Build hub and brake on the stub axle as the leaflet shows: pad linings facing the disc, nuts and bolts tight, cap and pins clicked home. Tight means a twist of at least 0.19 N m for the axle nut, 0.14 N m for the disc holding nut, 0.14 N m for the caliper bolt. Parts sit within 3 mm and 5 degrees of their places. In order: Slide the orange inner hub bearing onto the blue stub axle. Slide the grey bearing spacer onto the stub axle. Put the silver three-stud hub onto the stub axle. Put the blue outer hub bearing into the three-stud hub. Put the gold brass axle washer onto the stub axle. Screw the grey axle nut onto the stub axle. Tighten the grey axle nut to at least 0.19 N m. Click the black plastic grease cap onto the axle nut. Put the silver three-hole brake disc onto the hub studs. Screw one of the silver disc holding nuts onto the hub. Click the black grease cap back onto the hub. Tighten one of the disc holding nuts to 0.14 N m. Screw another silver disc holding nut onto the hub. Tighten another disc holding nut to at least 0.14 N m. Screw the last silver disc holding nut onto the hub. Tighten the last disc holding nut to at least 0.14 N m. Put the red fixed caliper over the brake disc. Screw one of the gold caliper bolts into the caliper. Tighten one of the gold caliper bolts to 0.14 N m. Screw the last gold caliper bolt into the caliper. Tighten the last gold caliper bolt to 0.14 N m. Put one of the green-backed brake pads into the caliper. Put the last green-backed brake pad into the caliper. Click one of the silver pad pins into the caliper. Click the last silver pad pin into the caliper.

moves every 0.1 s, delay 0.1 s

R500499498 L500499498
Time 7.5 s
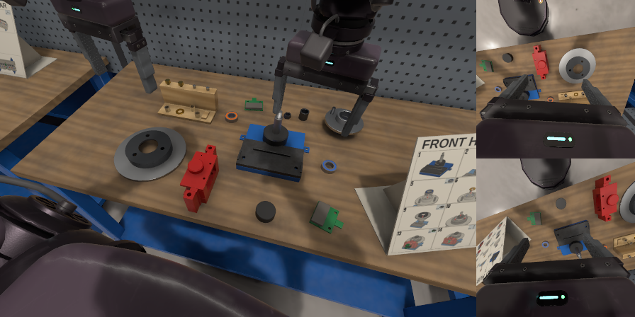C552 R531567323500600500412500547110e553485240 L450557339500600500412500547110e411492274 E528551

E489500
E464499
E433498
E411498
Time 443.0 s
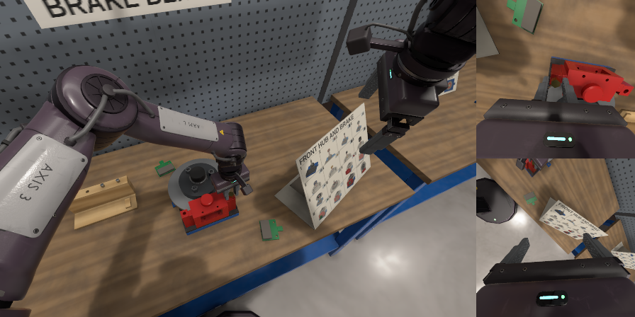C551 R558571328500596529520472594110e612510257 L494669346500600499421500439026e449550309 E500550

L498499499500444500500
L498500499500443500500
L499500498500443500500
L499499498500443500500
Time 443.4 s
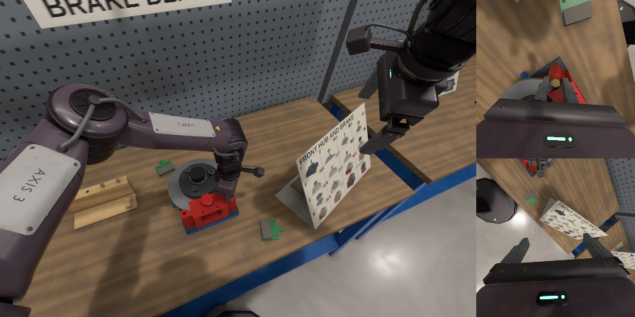C551 R558571328500596529520472594110e612510257 L494669346500600499496499400026e443558309 E500550

L499499499500443500500
L499499499500444500500
L499499499500443501500
L499499499500443501500
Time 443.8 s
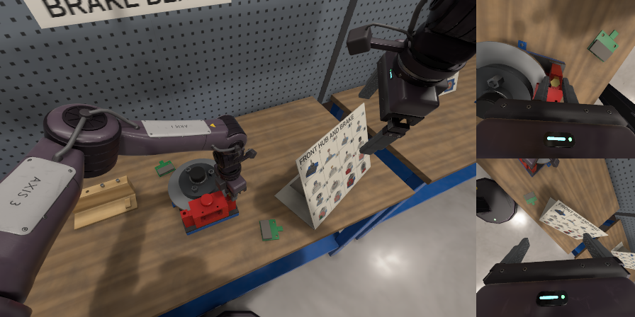C551 R558571328500596529520472594110e612510257 L494669346500600499574500433026e440565308 E500550

L499500498500444500500
L499500499500443500500
L499500499500443500500
L499499498500443500500
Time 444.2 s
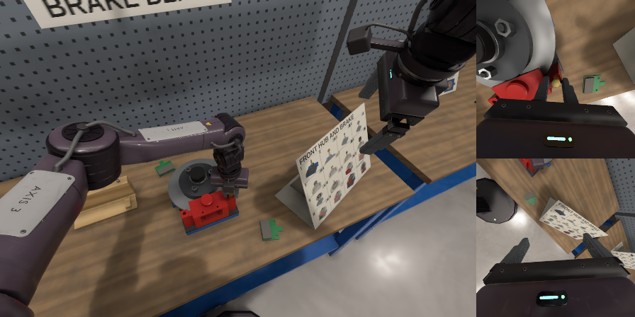C551 R558571328500596529520472594110e612510257 L494669346500600499599500513026e438572307 E500550

L498499498500443501500
L499499499500444501500
L500500499500444500500e503506498
L499500498500443500500
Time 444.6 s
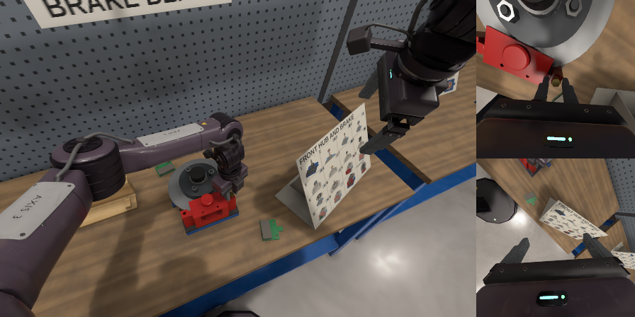C551 R558571328500596529520472594110e612510257 L494669346500600499554501584026e437577305 E500550

L498499499500443500500e502500500
L498499499500443500500e503499501
L499498499500443500500e503499501
L499499498500443500500e503499501
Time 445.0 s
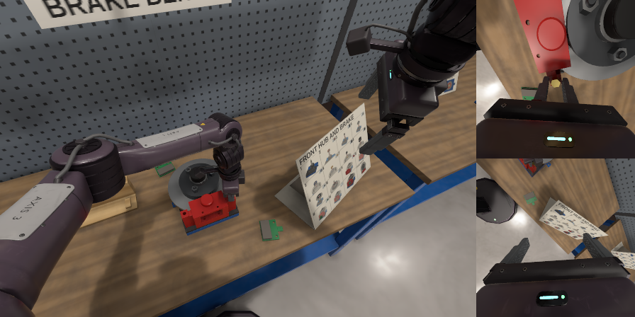C551 R558571328500596529520472594110e612510257 L494669346500600499470501595026e437577305 E500550

L499499499500443500500e504500501
L499499499500456500474
L499499498500479500500
hold
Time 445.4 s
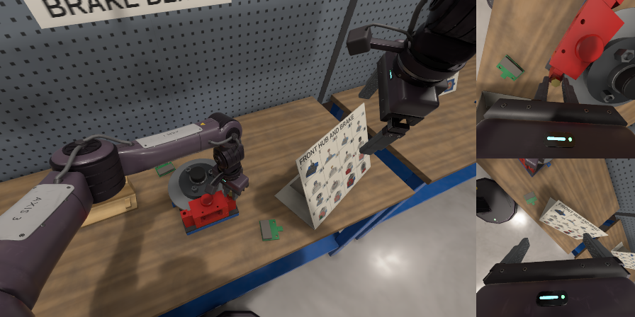C551 R558571328500596529520472594110e612510257 L494669346500600500420500560026e437578305 E500550

L499500498
hold
hold
L499500498500513500500
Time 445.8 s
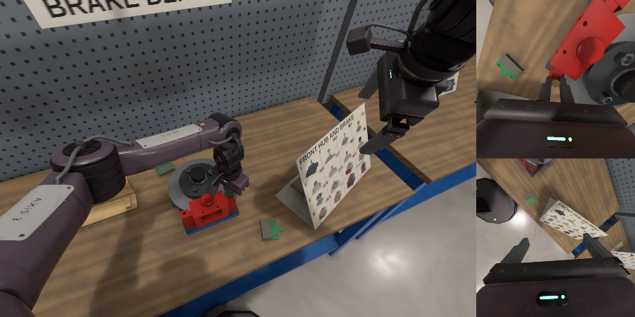C551 R558571328500596529520472594110e612510257 L494669346500600500420500560016e437578305 E500550

L499500498500536500500e505489504
L499500498500552500500
L499500498500557500500
L499500498500557500500
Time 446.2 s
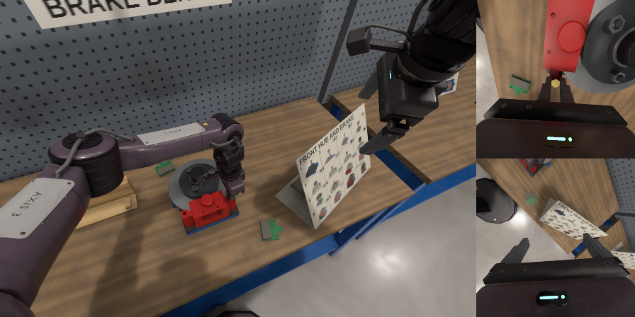C551 R558571328500596529520472594110e612510257 L494669346500600500477500597016e438573306 E500550

L499500498500558500500
L500500498500558500500e507485503
L500500498500557500500
L500500498500557500500
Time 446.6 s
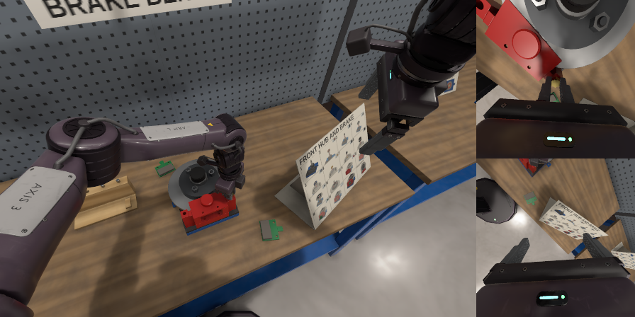C551 R558571328500596529520472594110e612510257 L494669347500600500560500580016e440567308 E500550

L499500497500557499500
L499500497500557499500
L499500497500558500500e511484502
L499500497500558500500
